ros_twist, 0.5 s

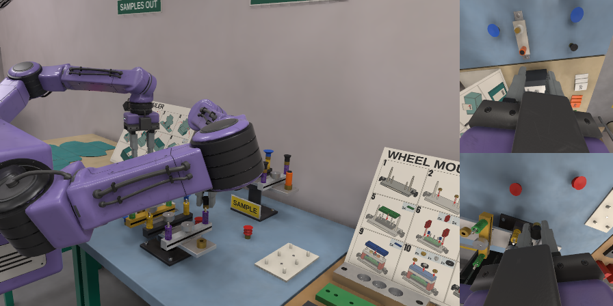R 484 -156 115, 1 1 -100, 55 -84 0, 20. L 493 147 171, 0 -1 -100, -96 27 0, 38. Base. Camera -80 -779 477, 69 67 -27, 70 -71 4

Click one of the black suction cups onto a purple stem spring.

right_twist: {linear: {x: -0.207, y: -0.061, z: 0.071}, angular: {x: 0.00, y: 0.00, z: 0.00}}
right_gripper: {position: 0.000}
left_twist: {linear: {x: 0.000, y: 0.000, z: 0.000}, angular: {x: 0.00, y: 0.00, z: 0.00}}
left_gripper: {position: 0.038}
cmd_vel: {linear: {x: 0.000, y: 0.000}, angular: {z: 0.000}}
